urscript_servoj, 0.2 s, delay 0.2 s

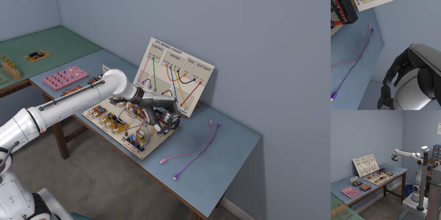R joints 5 -8 97 -60 63 -18, 576 -209 1039, -5 -70 -72, 100 -8 1, 0, tips 24 56 154, 27 79 157, 9 62 105, -14 57 94, -30 55 85. Torso joints 244. Base. Camera 25 -543 1719, 62 42 -66, 63 -77 11
servoj([0.0879, -0.1478, 1.6873, -1.0531, 1.0976, -0.3226])
rq_move(255)
set_thumb([0.024, 0.056, 0.154])
set_index([0.027, 0.079, 0.157])
set_middle([0.009, 0.062, 0.105])
set_ring([-0.014, 0.057, 0.094])
set_little([-0.030, 0.055, 0.085])
set_torso([0.244])
set_base([0.000, 0.000, 0.0000])

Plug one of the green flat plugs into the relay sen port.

servoj([0.0892, -0.1457, 1.6710, -1.0485, 1.1083, -0.3389])
set_thumb([0.029, 0.080, 0.140])
set_index([0.032, 0.060, 0.141])
set_middle([0.009, 0.061, 0.099])
set_ring([-0.014, 0.057, 0.090])
set_little([-0.029, 0.055, 0.081])
set_torso([0.199])
